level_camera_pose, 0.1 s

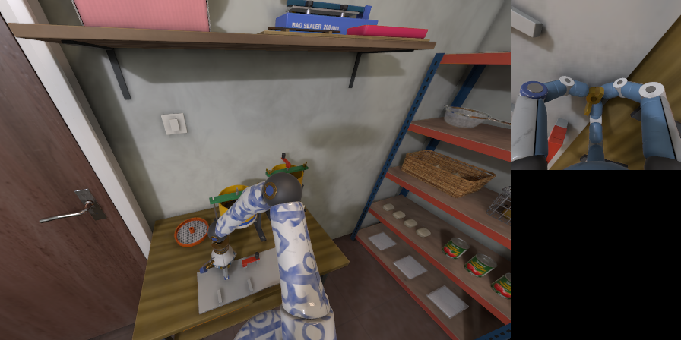R -133 771 408, 0 100 0, -31 0 95, 16, tips 0 -19 133, 12 7 133, -14 8 132. Base. Camera 1621, 0 53 85, 100 0 0
R467693352500600500469500595016t500500500i500500500m500500500 B500500500

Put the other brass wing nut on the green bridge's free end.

R467693352500600500469500595000t500505498i498499498m505497498
